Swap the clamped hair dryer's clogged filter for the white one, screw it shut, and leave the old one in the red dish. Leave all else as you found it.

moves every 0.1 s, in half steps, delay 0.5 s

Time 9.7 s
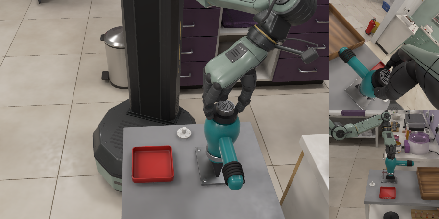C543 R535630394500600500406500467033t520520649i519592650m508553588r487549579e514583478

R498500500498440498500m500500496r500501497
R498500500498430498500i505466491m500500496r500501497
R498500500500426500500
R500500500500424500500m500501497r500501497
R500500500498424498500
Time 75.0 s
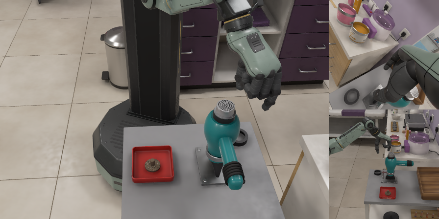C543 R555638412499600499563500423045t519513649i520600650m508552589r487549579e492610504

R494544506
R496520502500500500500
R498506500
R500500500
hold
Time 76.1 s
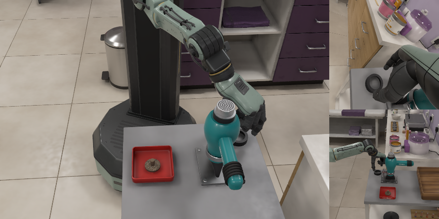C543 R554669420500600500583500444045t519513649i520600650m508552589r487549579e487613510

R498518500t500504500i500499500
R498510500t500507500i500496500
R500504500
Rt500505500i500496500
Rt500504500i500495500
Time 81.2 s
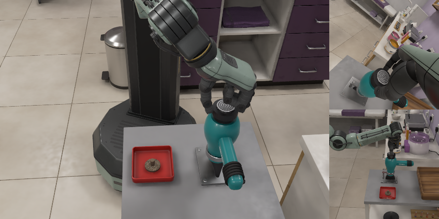C543 R534628393500600500600500497033t520521648i520593650m508554576r487552568e486589471

R500500502498574502500
R500500502500572502500
R500502500500572500500
R500500500500572500500
R502500502500570502500
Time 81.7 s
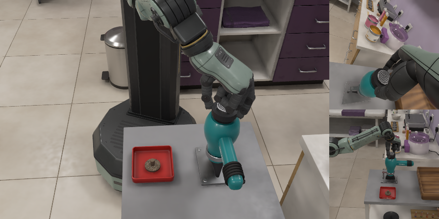C543 R534628394501600500579500439034t519521649i520593650m508554576r487552568e486601486

R502500502500570502500
R502500502500572502500
R502500500500574504500
R502500500500576504500t502516497i501484497
R502500500500578502500
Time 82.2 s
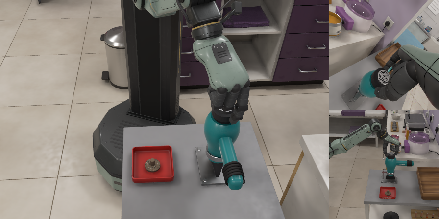C543 R534628394501600501529500404034t519521649i520593650m508554576r487552568e491605494

R502500500502580502500
R502500500502580502500
R502500500502578502500
R502498500502576502500
R502498500502564502500
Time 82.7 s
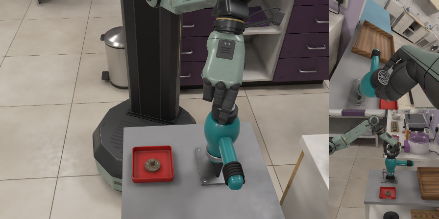C543 R534628394501600500460500408034t518521649i520593650m508554576r487552568e502600492

R502498500502546502500
R500498500502526502500t504516498i502485498
R500498500502510500500
hold
R500498500
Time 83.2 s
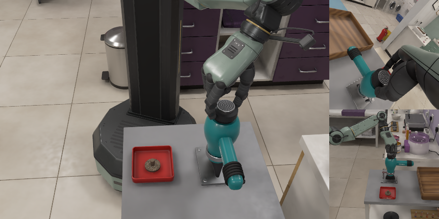C543 R535629394501600499409500459034t518521648i519593650m508554576r487552568e513585480

Rt502515498
R500498500500502500500t501507499i501493499
R502498500500504500500t499500500i500501500
Rt500499500
hold
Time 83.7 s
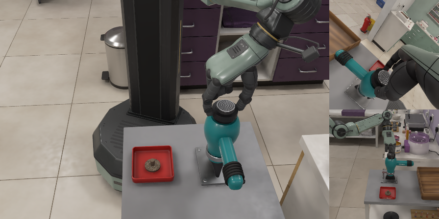C543 R535628394500600500403500475034t520521648i519593650m508554576r487552568e515581477

R498500500500484500500t501499500i500499500
R498500498500460500500t500498500i500501500
R498502500500440500500t500494500i500505500m500500501r500499501
R498500500500428500500m500499506r500498506
R498500500500424500500i500502500m500498509r500497508
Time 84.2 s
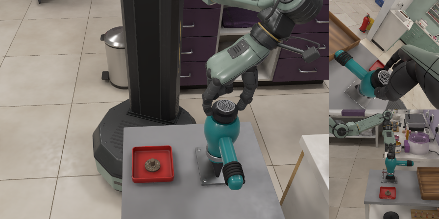C543 R535628394500600500403500476036t519520648i519595650m508554576r487552568e516580476

R498502500498422500500t500499500m500498509r500498508
R500502502498420500500m500500507r500499506
R500502502500422500500
R498502500500424498500m499501503
R498502500500426498500
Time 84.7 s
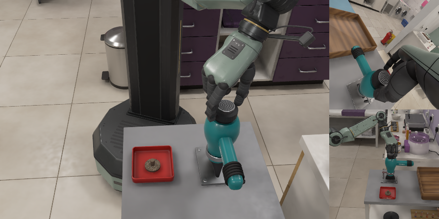C543 R535628393500600501431501428043t519514649i519599650m508553581r487549573e507595487

R500502500500426498500m500500501r500500501
R500502500500426498500
R500500500500428498500
R500500500500428498500
R500500500502426498500
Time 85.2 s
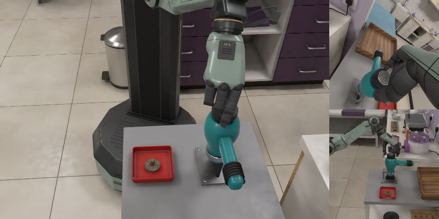C543 R535629394499600500497500400043t519514649i519599650m508553589r487548579e495604495

R500502500502426498500
R500502498502428498500
R500500500504426498500
R500500500504424498500
R500500500502424498500
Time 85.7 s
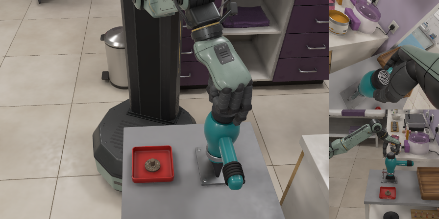C543 R535629394499600499568500427043t519514649i519599650m508553590r487548580e487603490

R500500500502426498500
R500498500502430500500
R500498500502436500500
R500498500502442500500
R500498502502450500500t500504500i500497500
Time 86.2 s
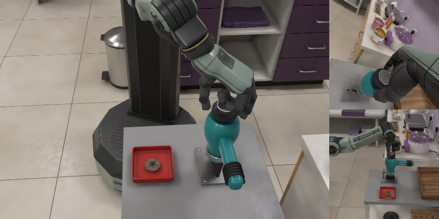C543 R535629394500600499598500483043t519514649i519599650m508553590r487548580e485593476

R500498502500458500500t500507500i500493500
R500500500500472500500t500510500i500490500
Rt500510500i500490500
R500498500500506502500t500503500i501497500r500500499
R500500500500526500500t500509499i502491499m500500496r500500497
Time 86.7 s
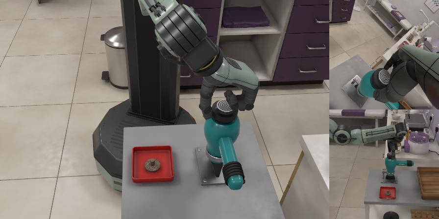C543 R535629394500600500591500540042t519514649i519598650m508553590r487548580e489574460

R500500500500542500500t501516497i502484497r500500496
R498500500500552500500t502517497m500500496r500500496
R498500500500558500500t502519497i502481497m500500496r500500496
R500500500500564500500t502519497m500500496r500500497
R500500502500572500500m500500496r500501497
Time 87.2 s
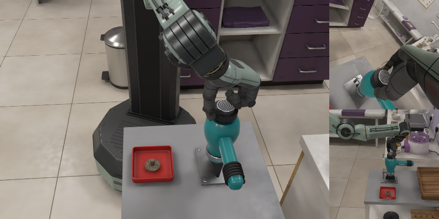C543 R535629393500600500590500544035t519519649i520592650m508553588r487548579e490573459

R500500502500578500500m500500496r500501497
R500500502498578500500
R500500502498576500500t503519497m500500497r500501497
R502500502500576500500
R502500500500574500500m500501497r500501498
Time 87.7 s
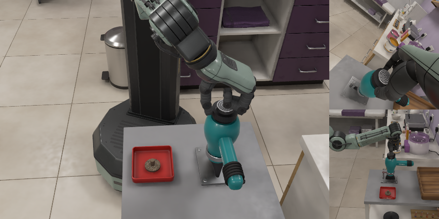C543 R535629393500600500599500487033t519520649i520592650m508553581r487549573e486591474

R502500500500572502500
R502500502500572502500r500502499
R502500502498574502500
R502500500500574502500
R502500500500572502500
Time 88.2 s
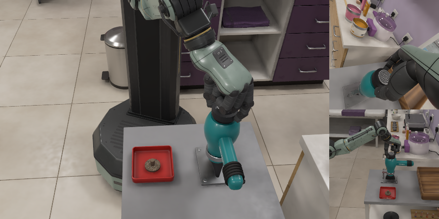C543 R534629393501600501565500424033t519520649i520591650m508553577r487550569e487603490

R502500500500572502500
R502500500500574504500
R502500500502576504500
R502500500502578502500
R502500500502578502500
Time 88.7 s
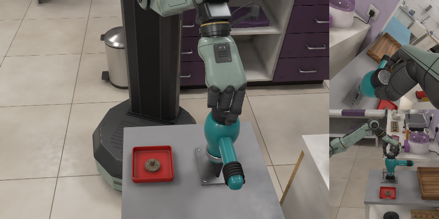C543 R534629394501600500501500400034t519520649i520591650m508554575r487552568e494605495

R502500500502578502500
R502500498502576502500t504519497i501482497
R502500498502572502500t503514498i501487498
R502498500502556502500t501504500i501496500
R500498500502536502500t500499500i501500500
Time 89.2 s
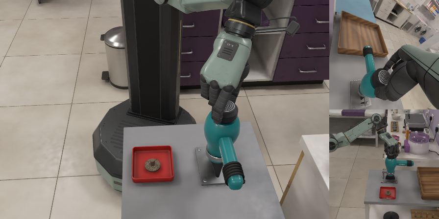C543 R534629394501600499434501425034t519520649i520591650m508554575r487552568e505597489

R500498500502518502500i501500500
R500500500504500500500t501499500i501500500
R500500500502474500500i500501500
R500500500500450500500t501497500i500503500
R500500502500434500500t500494500i499506500m500499505r500498504
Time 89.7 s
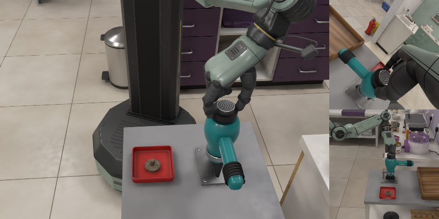C543 R535629394500600499404500473036t518519649i520593650m508554575r487552568e515582478

R500500502500426500500t500495500i500505500m500498508r500499506
R498500502500422500500t500498500i500502500m500498509r500499506
R498502500500420500500m500500507r500499506
R500502500500422500500m500501506r500498505
R500500500498424498500r500498504
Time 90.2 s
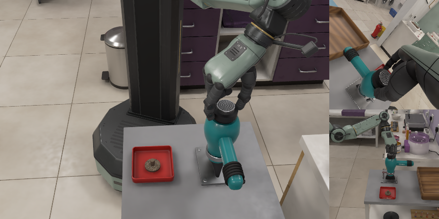C543 R535629393500600500417500445041t519515649i520597650m508553577r487551569e511590484

R500500500500424498500r500499503
R498502500500426498500
R498502500500428498500
R500502500500428498500
R500500500500426498500
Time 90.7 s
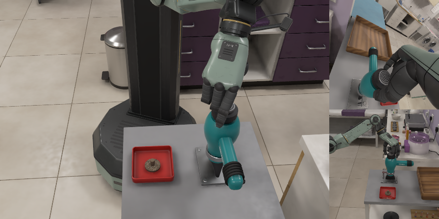C543 R535629394499600500484500401044t519513649i520599650m508553589r487548579e498603494

R500500500502426498500
R500500498502426498500
R500500498502428498500
R500500500502428498500
R500500500502424498500
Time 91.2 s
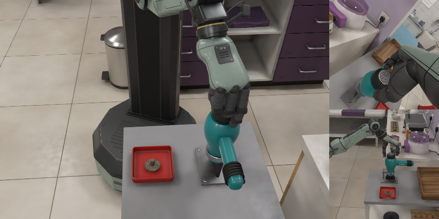C543 R535629394499600499545500411044t519513649i520599650m508553589r487548580e489605493

R500500500502424498500
R498500500502424500500
R498498500504426500500
R500498500504434500500
R500498500502440500500
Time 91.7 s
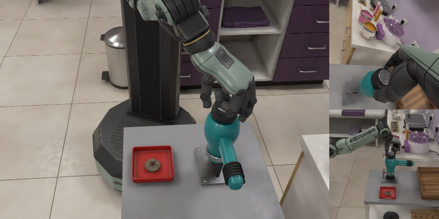C543 R535629394500600499592500462044t519513649i520599650m508553589r487548580e485597481

R500498502500444500500t501502500i500499500
R500496502500454500500t501505500i500495500
R500498500502466500500t500508500i500492500
R500498500502480500500t500510500i500490500
R500498500t500501500i500499500
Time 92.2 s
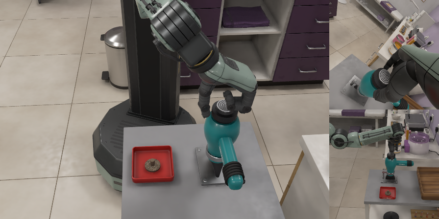C543 R535630393500600500596500527044t519513649i520599650m508553589r487548580e488580464

Rt500505499i501494499m500500499r500500498
Rt501512498i502487498m500500496r500500496
R500500500500502500500t501517497i502482497
R500500500500516500500m500500496r500500496
R500498500500534500500t501518497i502481497m500500496r500500497
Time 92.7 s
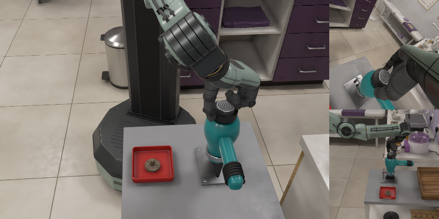C543 R535629394500600500585499552035t520519649i519593650m508553589r487548580e491568456

R500498502498546500500m500500496r500500497
R500500500498554500500m500500496r500501497
R498500500500560500500t501519497m500500496r500501497
R498500500500568500500
R500500500500576500500m500500497r500501497
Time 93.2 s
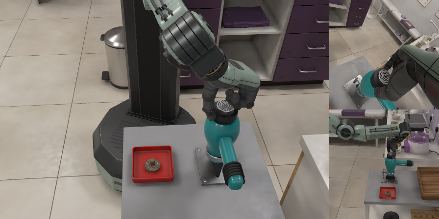C543 R535629393500600500591500541033t520520648i520592650m508553583r487548574e489574460

R500500502500578500500
R500500502500576500500m500501498r500501498
R500500500500576500500
R500500500498574500500r500501499
R500500502498574502500
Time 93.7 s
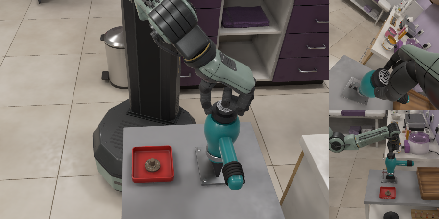C543 R535629393500600500598500481033t520520649i520591650m508553578r487550570e485593476

R500500502500574502500
R502500500500572502500
R502500500500572502500
R502500500500574502500
R502500500500574502500
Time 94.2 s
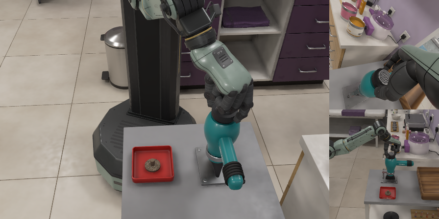C543 R535629394500600500560500420033t519520649i520592650m508554576r487551568e487604491

R502500500500572502500
R502500500500574502500
R502500500502576502500
R502500500502578502500
R502500500502580504500
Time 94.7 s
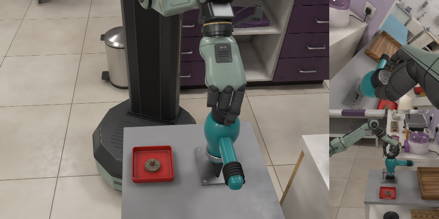C543 R535630394501600500488500401034t519520649i520591650m508554576r487551567e495604495

R502500500502578504500
R502500500502576502500
R500500500502564500500t502509499i501491499
R500498500502546502500t501500500i500499500
R500498500504528502500t501499500i500501500
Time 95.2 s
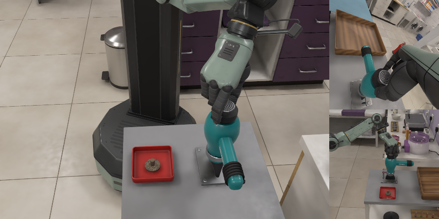C543 R535630394501600499424500435033t518520649i520591650m508554576r487551567e507595488

R500500500504512500500
R500500500502490500500t501499500i500501500
R500500502500464500500
R500500502500444500500t500495500i500504500m500500501r500500501
R498500502500432500500t500495500i500506500m500499506r500498506
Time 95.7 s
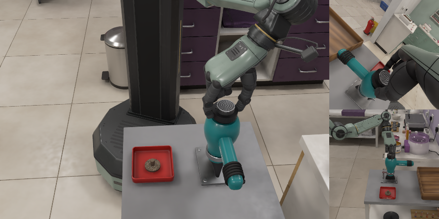C543 R535630393500600499404499474036t518519649i519593650m508554576r487551567e515581477

R498500502500424500500m500498509r500499506
R498502500500420500500t501499500i500501500m500498509r500499507
R500502500500420500500m500500507r500499506
R500500500500422500500r500499505
R500500500500424498500m500501503r500499503
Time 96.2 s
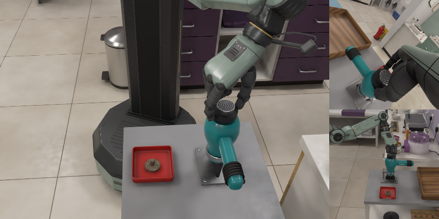C543 R535629394500600500420500440042t518515649i519597650m508553578r487551569e510592485

R500500500500426498500
R500502500500426498500
R500502500500426498500
R500500500500428498500
R500500500500428498500
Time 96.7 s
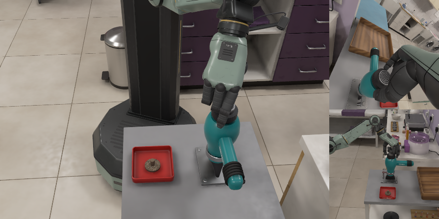C543 R535629394499600500482500402043t519513649i519599650m508552589r487549579e497603494

R500502500502426498500
R500502500502426498500
R500500500502428498500
R500500500502426498500
R500500500504424498500
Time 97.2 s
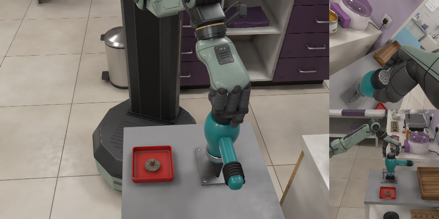C543 R535629394499600499550500413043t519513649i519599650m508553590r487548579e489605493

R500500500504424500500
R500498500502426500500
R500498500502428498500
R500498500502436500500
R500498500502442500500
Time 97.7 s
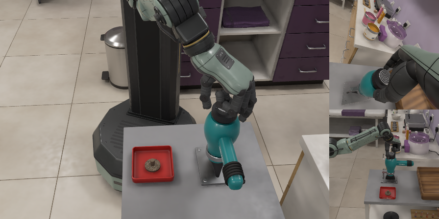C543 R535630394499600499594500467043t519513649i519599650m508553590r487548579e485596480

R500498500502448500500t500503500i500497500
R500496500502458500500t500507500i500494500
R500498500500470500500t500510500i500491500
Rt500511500i500490500
R500498502500504502500t500501500i501498500
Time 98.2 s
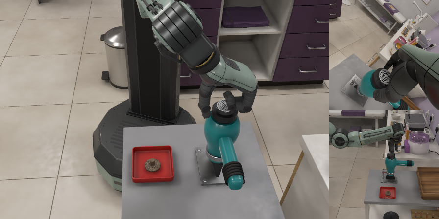C543 R535630394500600499595500531043t519513649i519599650m508553590r487548579e488579463

R500500502500524502500t500507499i501491499m500500498r500500499
R500500500500540500500t501514498i502484497m500499496r500500496
R498500500500552498500t502518497i502482497
R498500500500558500500t502520497i502481497m500500496r500500496
R498500500500564500500m500500496r500500497
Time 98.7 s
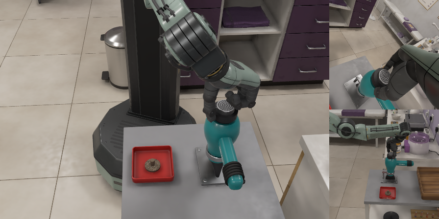C543 R535630393500600500587500550035t519519649i519593651m508553590r487548579e491569457

R500500502500572500500m500500496r500500497
R500500502500578500500m500500496r500501497
R500500502498578500500
R500500500498576500500t503519497m500500496r500501497
R500500502500574500500
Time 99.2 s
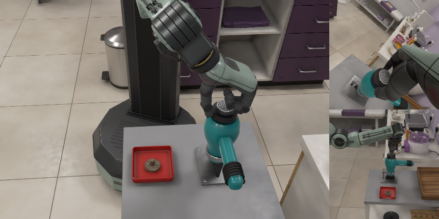C543 R535630393499600500600501503033t519520649i520592650m508552584r487548574e486587470

R500500500500574500500m500501497r500501497
R502500500498572500500
R502500502498572502500
R502500502500574502500t503519497m500501499r500501499
R502500500500574502500
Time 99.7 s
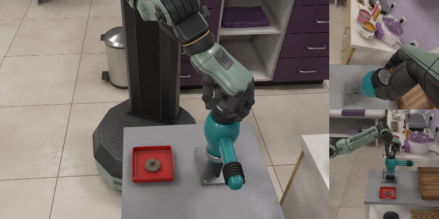C543 R534630394500600501576500435033t519520649i519592650m508552578r487550569e486601487

R502500500500574502500
R502500500500572502500
R502500500500572504500
R502500500500576504500
R502500500500578502500
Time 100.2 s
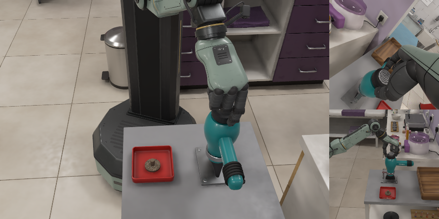C543 R534630394501600500516500401034t519520649i519592650m508554576r487551567e492605495

R502500498502578502500
R502500498502578502500
R502500498502578502500
R502500498502572502500t503514498i502486498
R502500500502556502500t501505500i501495500
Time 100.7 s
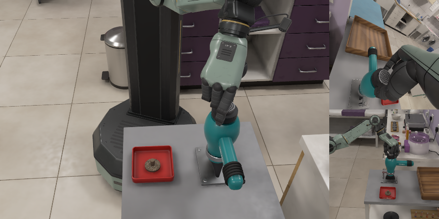C543 R534630394501600499441500419034t519520649i519592650m508554576r487551567e503600491

R502498500502538502500t501500500i500501500
R500498500502520502500t501499500
R500500500t501499500
Rt501499500i500501500
Rt500497500i500503500
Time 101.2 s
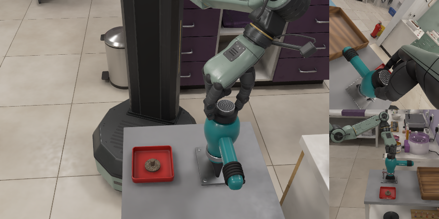C543 R535630394501600499406500467035t518520649i519592650m508554576r487551567e514584479

Rt500494500i500507500m500499504r500499504
R500500500502494500500t500496500i500505500m500499507r500498506
R500500500502474500500t501498500m500500507r500499506
R500500500500450500500i501499500m500500507r500499507
R500500502500434498500i500499500m500500506r500499506
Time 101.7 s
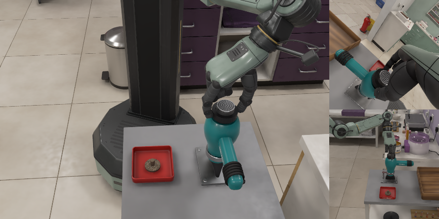C543 R535630394500600499403500475038t519517649i519595650m508554576r487551567e515581477

R498500502500426498500m500499505r500499505
R498500500498422500500
R500502500498422500500m500500502
R500502500500422498500
R498500500500422498500
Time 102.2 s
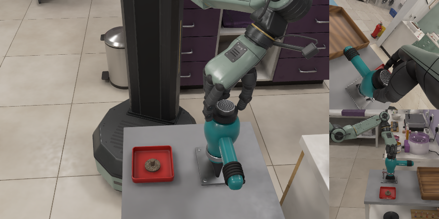C543 R535630394500600501421501439044t520513649i519599650m508553587r487549578e511590483

R500500500498424498500
R500500500500426498500
R500500500500428498500
R500500500500428498500
R500502500500426498500
